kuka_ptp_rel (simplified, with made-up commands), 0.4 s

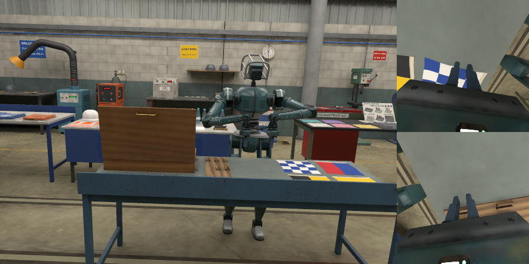R joints 54 31 -69 114 62 -102 -16, 371 -92 136, -1 0 -100, 100 1 -1, 17. L joints 78 35 -97 115 75 -82 -8, 374 101 138, 1 0 -100, -100 -1 -1, 17. Torso joints 484. Base. Camera 2501 -436 663, -98 0 -20, -1 100 3

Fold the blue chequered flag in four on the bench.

R: PTP_REL {A1 -0.02, A2 0.05, A3 0.02, A4 -0.08, A5 0.03, A6 0.07, A7 -0.12}
L: PTP_REL {A1 -0.01, A2 -0.10, A3 0.00, A4 -0.14, A5 0.04, A6 -0.02, A7 -0.04}
SET_base({forward 0.1, left 62.6, turn_left 0.09})
